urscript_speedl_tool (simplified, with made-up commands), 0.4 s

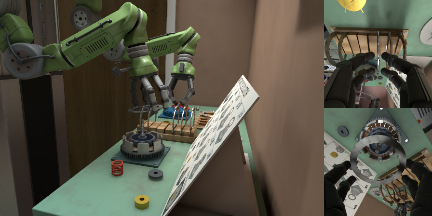R -32 152 685, 23 97 0, -49 12 86, 105, tips 18 -61 146, 18 60 146, -18 59 147, -18 -58 147. L 69 170 852, -14 92 -36, 96 3 -28, 12, tips 18 14 146, 18 -14 147, -18 -14 146, -18 14 146. Base. Camera 306, 1 23 97, 100 -2 0

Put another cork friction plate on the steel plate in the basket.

right: speedl(in_tool([0.040, -0.001, 0.079, -0.22, 0.39, 0.04]), a=5)
right: rq_move(50)
right: set_thumb([0.000, 0.000, 0.000])
right: set_index([0.000, 0.000, 0.000])
right: set_middle([0.000, 0.000, 0.000])
right: set_ring([0.000, 0.000, 0.000])
left: speedl(in_tool([0.000, 0.000, 0.000, 0.00, 0.00, 0.00]), a=5)
left: rq_move(231)
left: set_thumb([0.000, 0.000, 0.000])
left: set_index([0.000, 0.000, 0.000])
left: set_middle([0.000, 0.000, 0.000])
left: set_ring([0.000, 0.000, 0.000])
set_base([0.000, 0.000, 0.000])
